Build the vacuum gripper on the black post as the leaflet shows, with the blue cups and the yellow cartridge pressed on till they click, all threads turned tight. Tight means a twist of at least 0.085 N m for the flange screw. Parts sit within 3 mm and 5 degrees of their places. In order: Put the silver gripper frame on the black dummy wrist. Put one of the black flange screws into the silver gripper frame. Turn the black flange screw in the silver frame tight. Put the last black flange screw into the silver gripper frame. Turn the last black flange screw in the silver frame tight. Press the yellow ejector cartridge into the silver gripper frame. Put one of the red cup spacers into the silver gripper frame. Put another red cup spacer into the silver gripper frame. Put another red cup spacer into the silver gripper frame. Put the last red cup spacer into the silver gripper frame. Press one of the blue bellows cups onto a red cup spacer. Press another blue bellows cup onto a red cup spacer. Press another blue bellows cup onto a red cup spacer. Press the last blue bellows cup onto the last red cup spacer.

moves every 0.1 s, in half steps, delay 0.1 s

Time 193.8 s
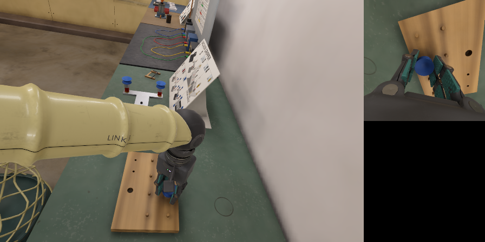C539 R513621324500600499412500547036e421521260

R500502500500500500490
R500502500500500500490
R500502500500500500490
R500502500500500500490
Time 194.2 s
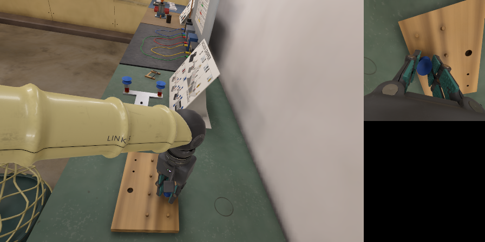C539 R513621324500600500412500547026e421521260

R499502502500500500490
R499502502500500500490
R499502502500500500490
R499502502500500500490
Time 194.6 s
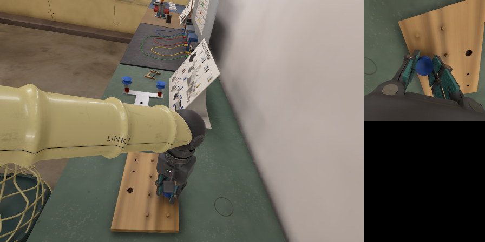C539 R513621324500600500412500547031e421521260

R498502499500500500490
R498502499500500500490
R498498499500500500490
R499484502e497500497
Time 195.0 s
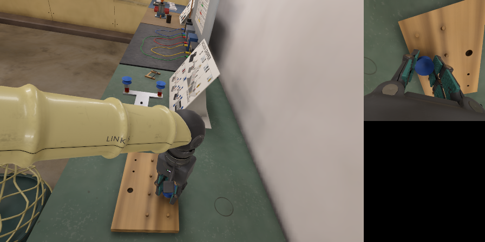C539 R513621324500600500412500547034e421521260

R498466506e494492498
R493450525e494480510
R486442548e495470524
R479440571e499466536
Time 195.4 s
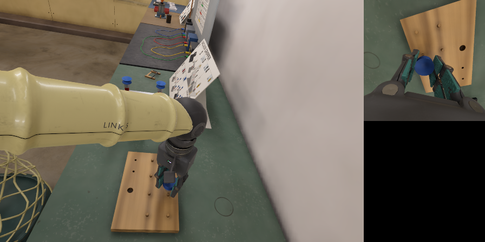C539 R512613327500600500412500547035e420519260

R476440585e500464545
R474444591e502466550
R473448593e502468552
R472452594e503472555
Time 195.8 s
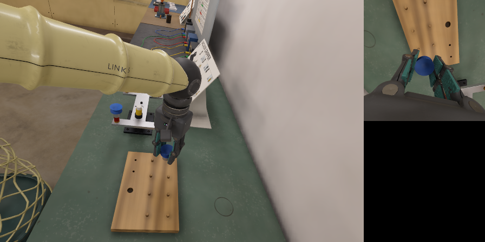C539 R507601345500600500412501547035e420511269

R472456596e504474557
R472460596e505476560
R474466597e504480562
R474480591e506488558
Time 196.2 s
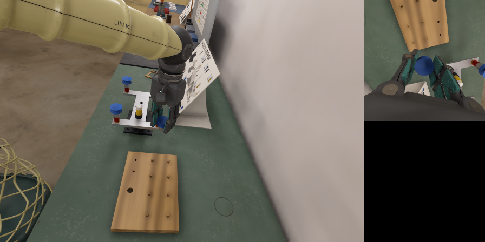C539 R501592366500600500412501547035e420505281

R477494577e507494550
R485508550
R492516527
R496514509
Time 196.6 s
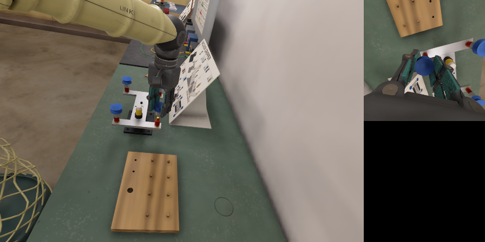C539 R497591380500600499412501547035e422503292

hold
hold
hold
R498506499
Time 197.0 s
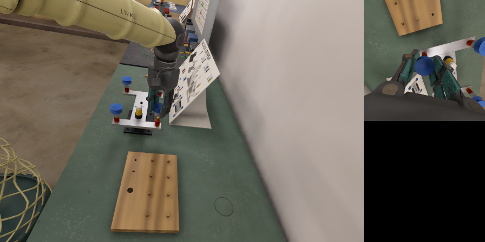C539 R497593380500600500412500547035e422503293

R499516497499498502500
R499522497
R500522500
R499520502
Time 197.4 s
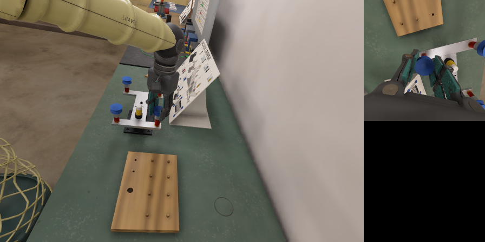C539 R497596380500600500411500546035e423504293

R500522500
R500520500
R498522499
hold
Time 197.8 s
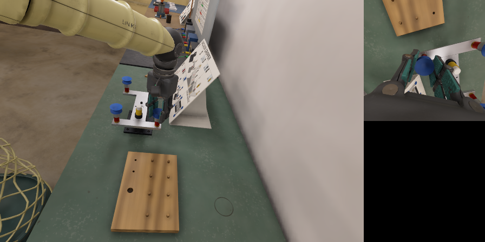C539 R497598380500600500411500546035e423505293

hold
R500512500
R500504500e504506495
R500496500
R500490500
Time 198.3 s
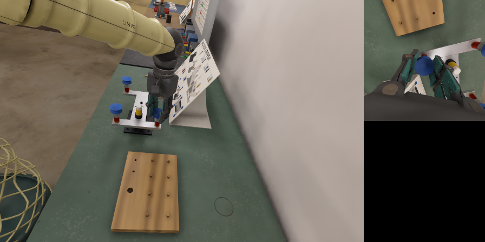C539 R497598380500600500411500546035e424505293

hold
hold
R500490500500500500516
hold
R498494499
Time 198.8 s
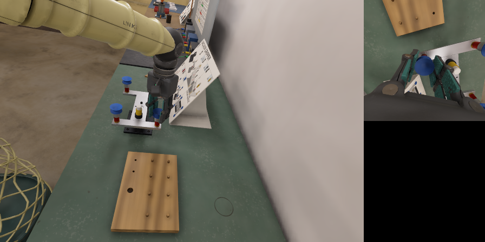C539 R497598380500600500411500546042e423505293

hold
R500492500
R499472502
R499444502
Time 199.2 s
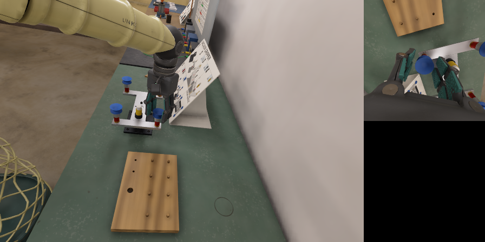C539 R497596380500600500411500546051e423504293

R499422502e482476497
R487414495500500500540e476472489
R466420487500500500540e468464477
R448436480500500500540e462462466
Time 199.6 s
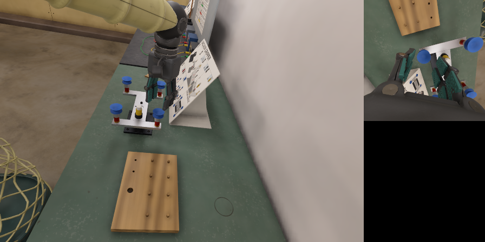C539 R496582380500600500411500546052e419499291

R436460478499500502540e460466459
R441482480499500502521e467476462
R459494484e478484472
R476498491e489492483
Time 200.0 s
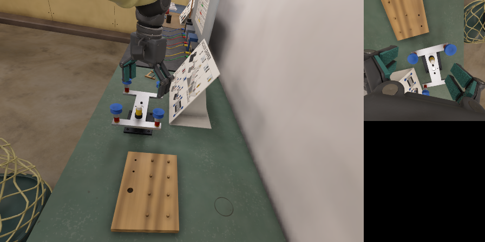C539 R484572375500600500411500546112e411492284

hold
hold
hold
hold
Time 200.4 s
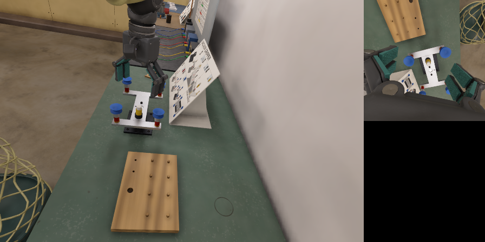C539 R481572374500600500411500546112e409491281

hold
hold
hold
hold
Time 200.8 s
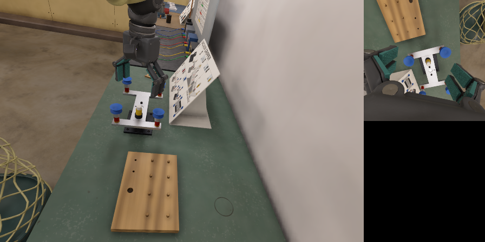C539 R481572374500600500411500546112e409491281

hold
hold
hold
hold
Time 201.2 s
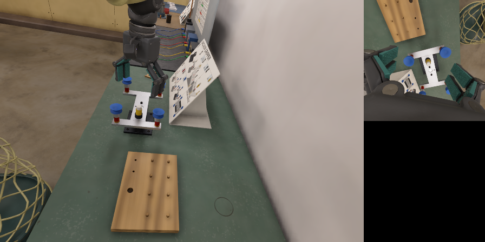C539 R481572374500600500411500546112e409491281

done
